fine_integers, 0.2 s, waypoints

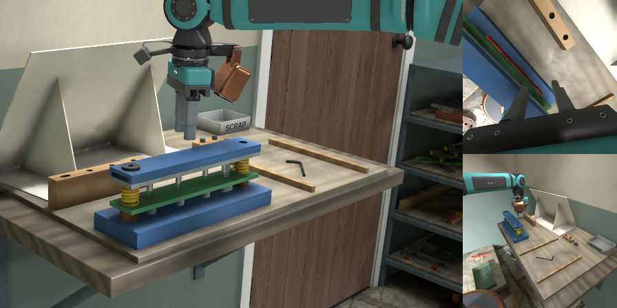R 453 456 148, 0 1 -100, 100 -3 0, 44. Base. Camera -734 896 493, 87 -39 -29, -39 -92 7
45318,45609,14831,-22472,-21821,-72,4407,0,0,0

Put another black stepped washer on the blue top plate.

49824,40976,13588,-22683,-21700,58,4407,-4,-10,0
